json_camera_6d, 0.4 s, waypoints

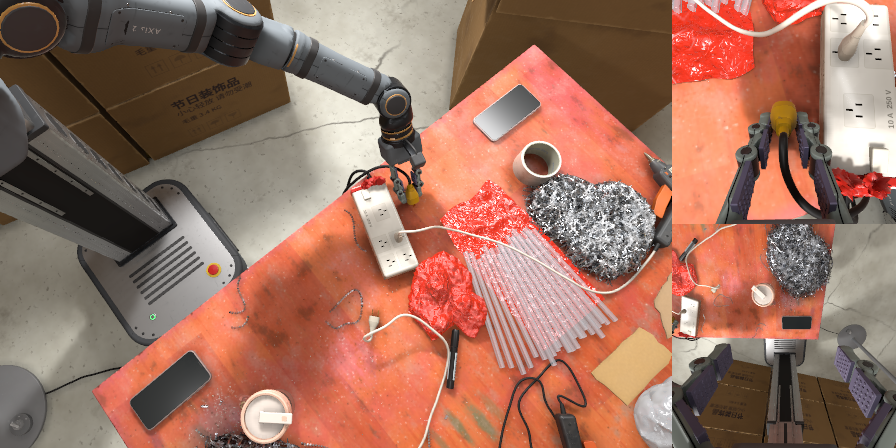R -178 268 388, 1 27 96, -77 61 -16, 106. L 163 -73 1040, 25 74 62, -91 40 -10, 25. Camera 1012, -1 -27 -96
{"right": {"position": [-0.178, 0.268, 0.388], "rotation": [0.635, 0.743, -0.213, -0.773, 0.613, -0.165], "gripper": 0.106}, "left": {"position": [0.163, -0.073, 1.040], "rotation": [0.325, 0.543, -0.774, -0.911, 0.400, -0.102], "gripper": 0.025}}

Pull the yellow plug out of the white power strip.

{"right": {"position": [-0.178, 0.268, 0.389], "rotation": [0.635, 0.743, -0.213, -0.773, 0.613, -0.165], "gripper": 0.106}, "left": {"position": [0.162, -0.074, 1.038], "rotation": [0.323, 0.542, -0.776, -0.911, 0.399, -0.100], "gripper": 0.000}}
